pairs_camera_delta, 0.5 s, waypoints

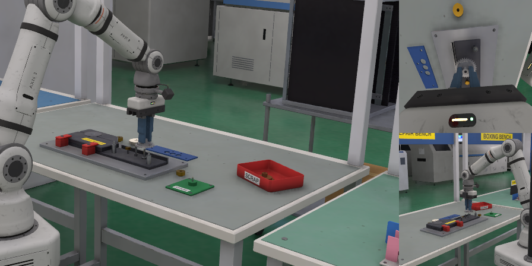R -157 14 1914, -6 97 25, -62 17 -77, 15. Camera 592, 5 -97 -25

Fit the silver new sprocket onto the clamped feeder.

position x=+0 y=+5 z=+2 rotation rx=+0.1 ry=+0.0 rz=+0.1 grip=-15
